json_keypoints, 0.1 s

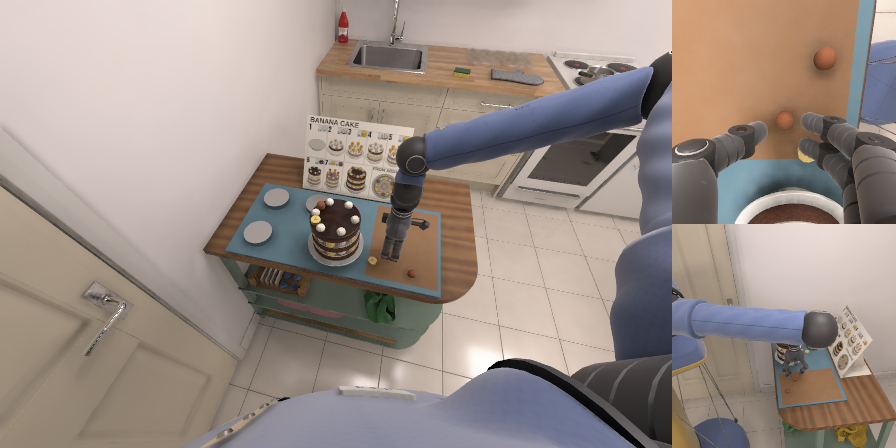R 594 -269 894, 0 -1 -100, -89 45 0, 35, tips 0 -30 177, 15 28 178, -15 28 178. Base. Head -8 51. Camera 133 -18 1633, 62 -8 -78, -14 -99 0
{"arm": {"points": [594.1, -267.8, 1013.6, 618.5, -281.4, 893.6, 569.0, -256.6, 893.5], "thumb": [0.0, -29.9, 176.9], "index": [15.2, 27.7, 177.7], "middle": [-15.2, 28.3, 178.3]}, "base": [0.0, 0.0, 0.000], "head": [-0.138, 0.891]}

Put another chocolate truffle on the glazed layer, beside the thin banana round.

{"arm": {"points": [593.1, -266.8, 1010.4, 618.1, -280.3, 890.5, 568.3, -255.4, 890.3], "thumb": [0.0, -29.9, 176.8], "index": [15.2, 28.4, 177.6], "middle": [-15.2, 29.2, 178.2]}}
